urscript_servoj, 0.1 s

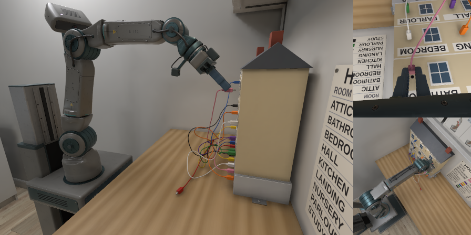R joints -18 7 -16 87 1 42 3, 648 36 1217, 70 2 -71, -1 100 1, 11. Torso joints 435. Base. Camera 680 -521 1268, -31 91 -26, 95 32 -2
servoj([-0.3209, 0.1195, -0.2784, 1.5109, 0.0125, 0.7416, 0.0445])
rq_move(230)
set_torso([0.435])
set_base([0.000, 0.000, 0.0000])

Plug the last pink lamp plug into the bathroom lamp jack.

servoj([-0.3089, 0.1453, -0.2782, 1.4656, 0.0301, 0.7619, 0.0289])
rq_move(255)
set_base([0.000, 0.000, -0.0003])
